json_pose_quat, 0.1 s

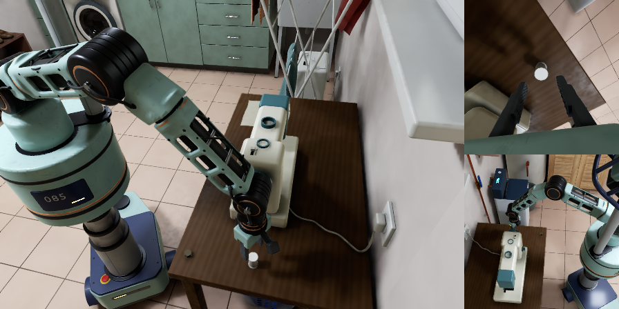R 473 472 78, 0 -1 -100, 46 -89 1, 48. Camera 874 324 829, -71 19 -68, 31 95 -5
{"arm": {"position": [0.473, 0.472, 0.078], "rotation": [0.003, 0.971, 0.238, -0.001], "gripper": 0.048}}

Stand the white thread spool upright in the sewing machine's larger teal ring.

{"arm": {"position": [0.473, 0.473, 0.063], "rotation": [0.001, 0.970, 0.241, -0.001]}}
